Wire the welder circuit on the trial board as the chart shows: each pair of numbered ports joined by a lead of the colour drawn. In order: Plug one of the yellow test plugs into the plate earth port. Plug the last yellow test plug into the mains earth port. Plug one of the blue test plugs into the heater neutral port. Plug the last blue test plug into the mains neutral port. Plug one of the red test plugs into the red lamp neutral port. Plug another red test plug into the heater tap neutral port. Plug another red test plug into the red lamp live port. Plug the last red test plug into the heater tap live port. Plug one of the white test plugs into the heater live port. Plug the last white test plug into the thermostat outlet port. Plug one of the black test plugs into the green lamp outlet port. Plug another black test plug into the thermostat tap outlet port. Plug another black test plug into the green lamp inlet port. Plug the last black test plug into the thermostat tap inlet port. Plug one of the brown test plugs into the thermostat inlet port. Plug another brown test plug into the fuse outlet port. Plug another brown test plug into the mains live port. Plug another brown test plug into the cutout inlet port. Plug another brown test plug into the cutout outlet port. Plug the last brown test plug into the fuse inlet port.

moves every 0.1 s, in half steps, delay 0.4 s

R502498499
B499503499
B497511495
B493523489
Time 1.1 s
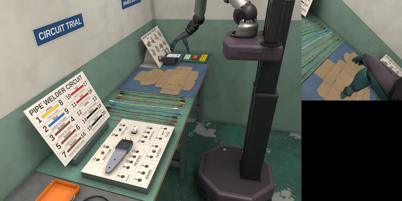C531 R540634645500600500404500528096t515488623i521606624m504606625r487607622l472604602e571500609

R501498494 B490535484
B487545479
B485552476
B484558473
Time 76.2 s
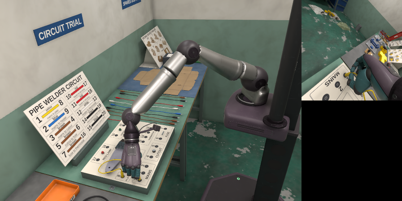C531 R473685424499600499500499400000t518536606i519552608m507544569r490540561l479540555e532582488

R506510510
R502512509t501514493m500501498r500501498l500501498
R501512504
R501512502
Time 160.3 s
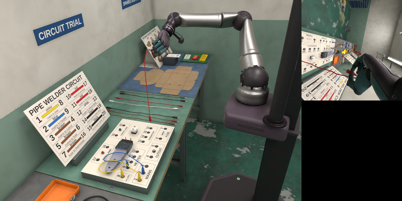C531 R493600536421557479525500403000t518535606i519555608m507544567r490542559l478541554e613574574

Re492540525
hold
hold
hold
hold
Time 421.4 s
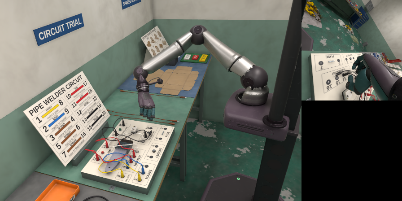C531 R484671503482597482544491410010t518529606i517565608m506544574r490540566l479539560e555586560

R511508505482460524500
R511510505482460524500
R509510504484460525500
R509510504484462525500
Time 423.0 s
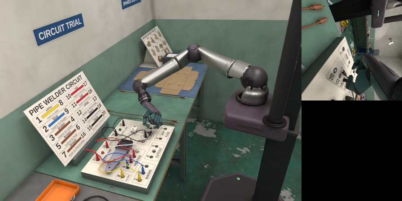C531 R486685500472574439591500458010t518529606i517565608m506544574r490540566l479539560e552612567

R498520491
R497526489
R497530489
R497528489
R498522491
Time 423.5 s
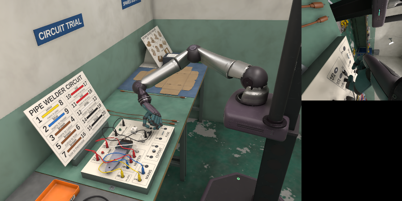C531 R486686499472574439591500458010t518529606i517565608m506544574r490540566l479539560e551613566

R500514494
R501508496
hold
hold
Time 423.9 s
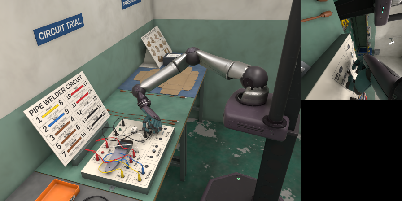C531 R485691497472574439591500458010t518529606i517565608m506544574r490540566l479539560e549616565

Rt500504500i501495500
hold
Ri500495500
Rt500502500i500495500
Rt500502500i500495500
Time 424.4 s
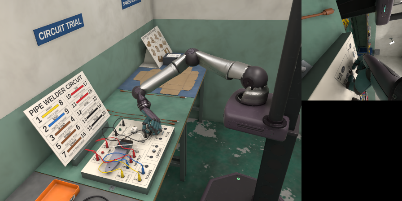C531 R485692497472574439591500458009t517530606i518564608m506544574r490540566l479539560e549616565

Rt500502500i501495500
Rt500503500i501495500
Rt500500499i500498499
Rt501502498i501496497m500500498r500500498l500500498
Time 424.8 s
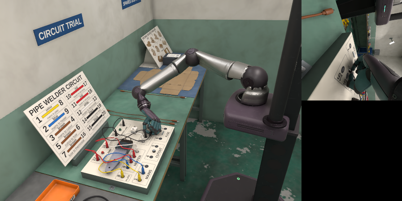C531 R485692497472574439591500458002t517534606i518559608m506544574r490540566l479539560e549616565

Rt501505496i501493495m500500497r500500497l501500497
Rt501506497m500500497
Rt500507497i501493497m500500497r500500497l501501497
R502498500m500500497r500500497
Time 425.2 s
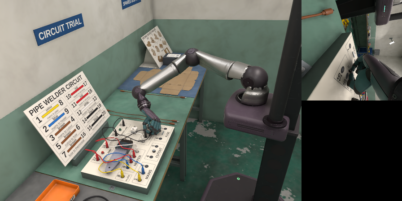C531 R485692497472574439591500458001t518534606i519557608m506544574r490540566l479539559e549616565

R502494500m500500497l500500498
R502488500i502492496m500500497r500500497l500500498
R507482498t500506498i501493497m500500497l500500498
R511478497t501503499i501496498m500500497r500500497l500501498
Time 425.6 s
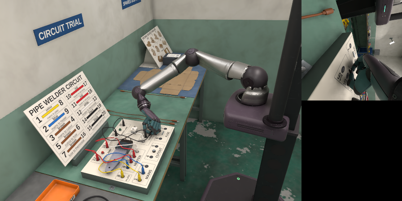C531 R485692497472574439591500458000t518535605i519556607m506544570r491540562l479540555e549616565

R511482497m500500497r499501498
Rl500501499
Rt500503499m500501500r499502500l500501500
R502498500
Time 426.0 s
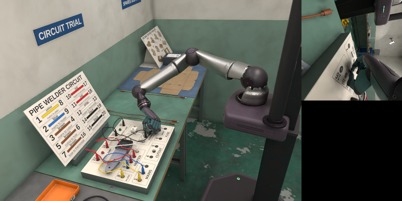C531 R486690497472574439591500458000t517535606i519556608m507544566r491540559l479540553e549615565

hold
hold
R507498498500508500500
R510496494500518500500
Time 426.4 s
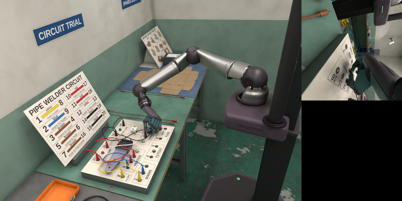C531 R486689496472574439591500458000t518535606i519556608m507545565r490542558l478541552e550614565

R517496490500530502500
R522496485498538501500
R525496482498544501500
R525494482498548501500t500504498i500495497r500500499
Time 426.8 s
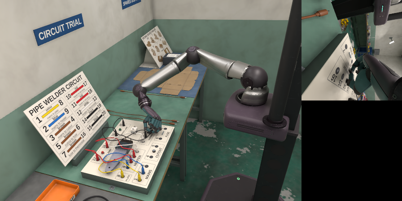C531 R487689496470574441589500454000t518535606i519556608m507545565r490542558l478541552e551613567

R525494482500548502500t500505498m500500499r500501499l500500499
R526494480500548502500t500506498i501494497r500501498
R524496479500548502500t501507497i502493496m500500498
R522498479498548501500
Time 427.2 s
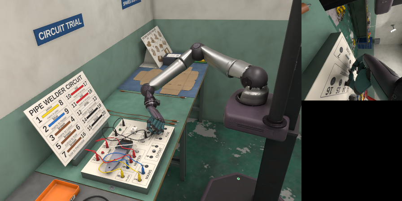C531 R489688494456574449576500435000t518535606i519556608m507545565r490542558l478541552e560610572

R520498478498548501500t501506497i501493496
R520498476498548500500t500505498i500494496
R518500476500548500500t500504498i500495497
R519502474500548500500t500502499i501496498m500500501
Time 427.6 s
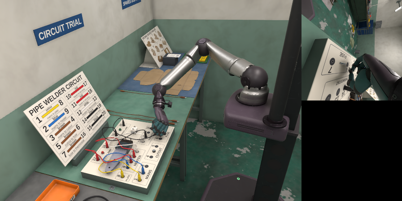C531 R492688491443573463555500416000t518535606i520556608m507545563r490543556l478541551e567606576

R517504473500548502500r500500501
R517504473500548502500m500500502l501500501
R515502475500548502500t500504498m500500501
R514504477500546500500t500503499i500497498
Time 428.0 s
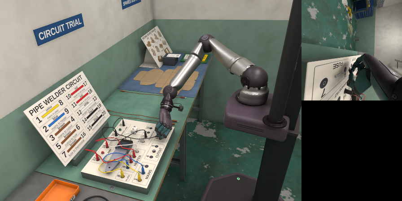C531 R495688487435573480530500405000t518535606i519556608m507545563r490543556l478541551e570601576

R511508480500536500500
R509514488500526500500
R506514493
R505512497
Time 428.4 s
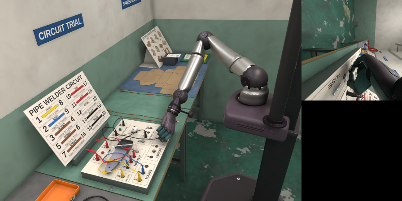C531 R497689484432573498503500400000t518535606i519556608m507545564r490543557l479541552e566596572

R502506499502502500500m500500501
hold
hold
hold
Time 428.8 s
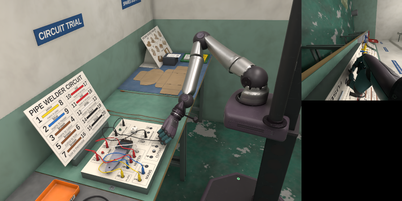C531 R498691482432573505492500400001t518535606i519556608m507545564r490543557l479541552e562596570

Rt500502499
Rt500501500i500499500
Rt500499500i500501500
Rt500496501i500503500
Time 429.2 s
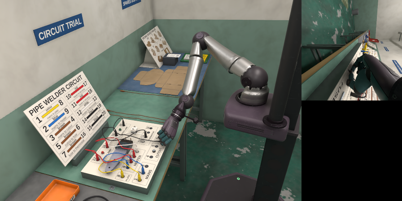C531 R498692482432573506491500400001t518535606i519556608m507545565r490543557l479541552e561596569

Rt500494501i499505500
Rt500494500i499508500m500499504r500500502l500498502
Rt500498499m500499505r500497504l501498503
Ri500503499m500500506r500497504l501498503
Rt500501500m500500505r500500502l500499505
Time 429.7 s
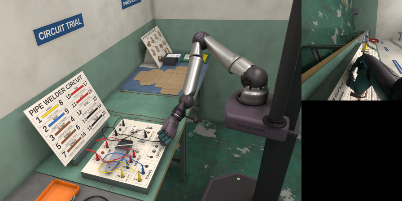C531 R498692482432573506491500400004t518532607i518558608m507545565r490543557l479541552e561596569

Rr500500502l500500503
R502498500r500499503l500500503
R502490500498500493500m500500501r500499503
R500478502498500485500
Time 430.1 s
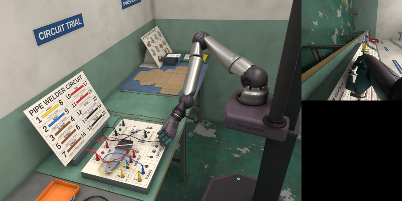C531 R498692482432573506491500400011t518529606i518565608m507544571r490540561l479539555e561596569

R498466501497500472500r500500502
R496462501497500462500
R494466500497502454500
R492476500496502451500
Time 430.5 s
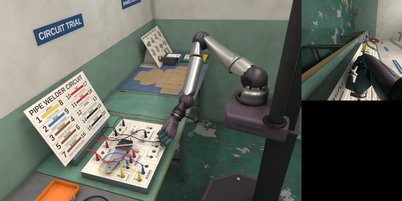C531 R498691482434574506491500400010t518529607i518565607m507544574r490540565l479539559e561593568

R490482500494502449500
R490486500494502451500
R490486500496500451500e468458422
R492486500496500451500
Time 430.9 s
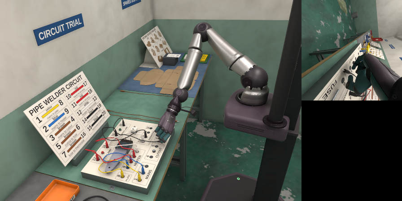C531 R497686483451587505491500400010t518529607i518565607m507544574r490540566l479539559e560577557

R491486502496500451500
R491488502496502450500
R491490502496502450500
R491492502496500451500
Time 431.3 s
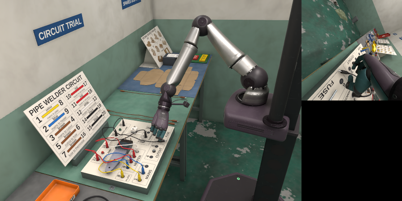C531 R497685482477597502490500400010t518529607i518565607m507544574r490540566l479539559e555569545

R493494502496500458500
R496496501498500468500
R498496501499500481500
hold
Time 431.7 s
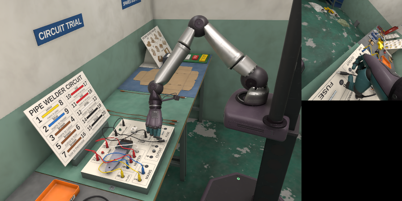C531 R496683482506600499489500401010t518529607i518565607m507544574r490540566l479539559e548571537

hold
hold
hold
R504504499500494498500
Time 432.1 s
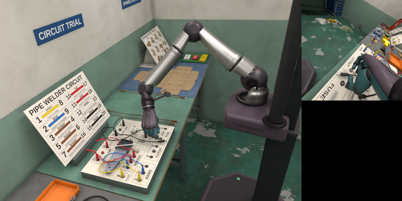C531 R495683482523597498490500401010t518529607i518565607m507544574r490540566l479539559e544574535

R509510498501484494500
R513518497500472490500
R516524496501462488500
R516528496501458488500
R516532496501460488500
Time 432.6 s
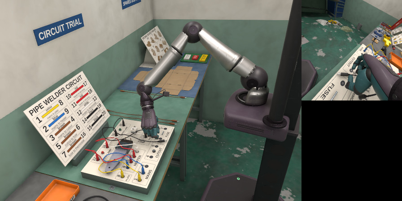C531 R496683482525597498493500400010t518529607i518565607m507544574r490540566l479539559e543575534

R513536497500470490500
R509536498500482494500
R506530500
R504522501500496500500
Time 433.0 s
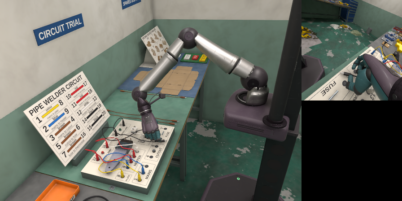C531 R498688482531595505515500401010t518529607i518565607m507544574r490540566l479539559e537582531

hold
hold
hold
Rt499505500i500496500
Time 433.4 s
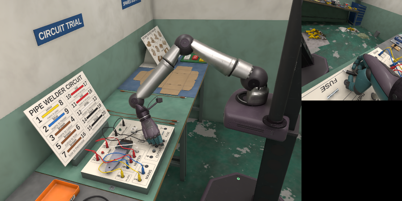C531 R499693482534594508523500403010t518529607i518565607m507544574r490540566l479539559e533588529

hold
Ri500496500
Ri501496500
Ri501496500
Rt500502500i501496500
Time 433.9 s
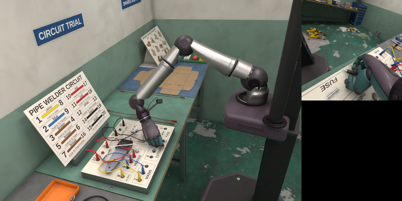C531 R499694482533594508523500403007t518531606i518563607m507544574r490540566l479539559e533588529

Rt500503500i500496500
Rt500500499i500499500
Rt500502498i500497498m500500498r500501498l500501499
Rt501506497i501494496m500500497r500500497l501500497
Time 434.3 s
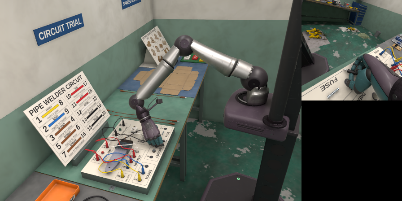C531 R499694482533594508523500403002t518534606i519558608m507544574r490540566l479539559e533588529

Rm500500497r500500497l501501497
R502494500t500505499i500496499m500500497r500500497
R502488500t500502500i500498500m500500497r500500497l501500498
R502480500m500500497r500500497l500500498
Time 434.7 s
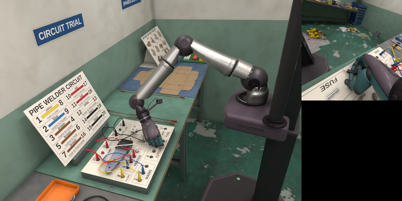C531 R499694482533594508523500403001t518534605i519556607m507544573r490540565l478539559e533588529

R502474500m500500497r500500497l500500498
R502470500t501503499i501496499m500500497r500501498l500501498
R504468501
R504476501
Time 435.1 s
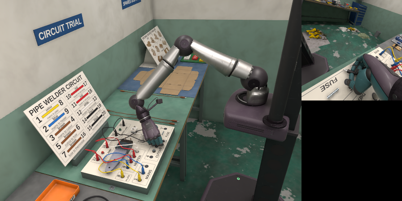C531 R499693482533594508523500403000t518535606i519557608m507544569r490540561l479540555e534587529

Rt500504498i500497498r499501499
hold
hold
R502492500499506504500
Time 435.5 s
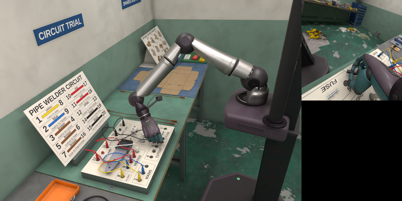C531 R499688482533594508523500403000t518535606i519556608m507544566r490541559l479540553e535584529

R501484502500514508500
R501474504498524516500
R503466505499532522500
R503462505496536524500i501496498m500501499r500501499l500501499
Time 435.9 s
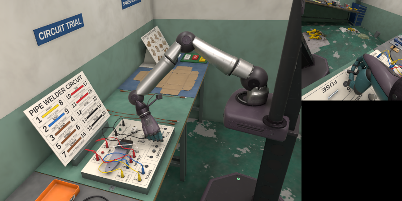C531 R499687482533594508523500403000t518535606i519556608m507544565r490541558l479541553e535584529

R503460503496538526500
R503460503496538526500
R503460503498540526500
R503460503498540526500e565444518
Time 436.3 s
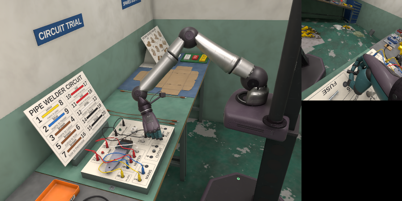C531 R499683482525597503509501400000t517535606i519556608m507544565r490541558l479541553e542575533

R503460505495538528500e565452520
R500462506495536530500e565462529
R500466510494532533500
R494470515495526536500
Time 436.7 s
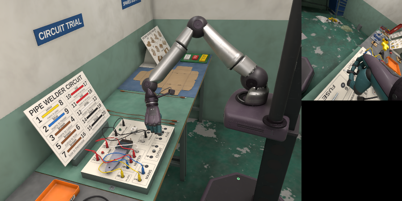C531 R498677482511599497487498401001t517535606i519556608m507545565r490542558l478542552e553566538

R491474520494520540500
R485480525495512544500
R483486529495504546500
R480492532495494546500
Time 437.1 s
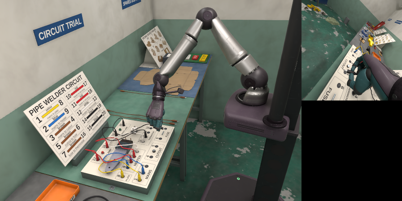C531 R497671483493600494468492406001t517535606i519556608m507545565r490542558l478542552e564561544

R477498533495488544500
R475502535497484545500t501505498
R475504535497484545500i501495498m500500499r500501499
R475506535497482545500i501496498
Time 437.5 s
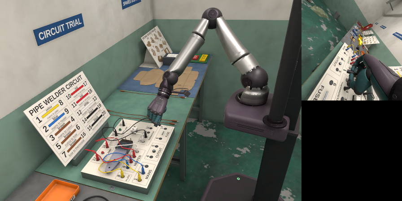C531 R493668487468595492466481408001t517535606i519556608m507545565r490542558l478542552e572570560

R474508537498482543500
R472510536500482543500i500495497
R472510536500482543500i500496498m500500499l500500499
R473512534498478543500t500504498
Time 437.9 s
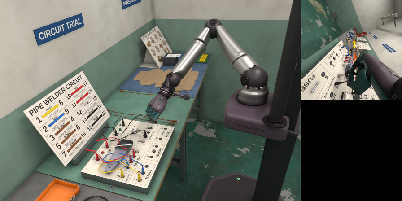C531 R488668492447584487480472406000t518535606i519556608m507545564r490542557l478542552e578589576

R473516533498476541500t501504498
R476526529498472534500m500500501l501500500
R482534524498468526500
R489538518498468516500e493588496
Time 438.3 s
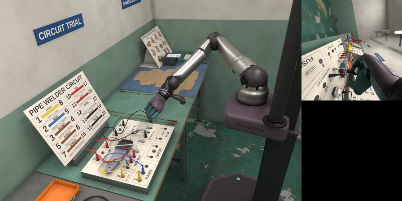C531 R483669498430568480497469405000t518535606i519556608m507545563r490543557l478542551e584609584

R496536509498472508500l500500501e487570493
R499526504500482502500e487546493
hold
hold
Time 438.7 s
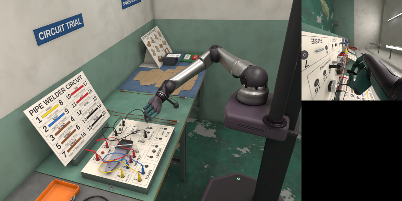C531 R478673502422553466519469407000t518535606i519556608m507545564r490543557l479542551e585626585

R502500499
hold
hold
R503502495511500505500
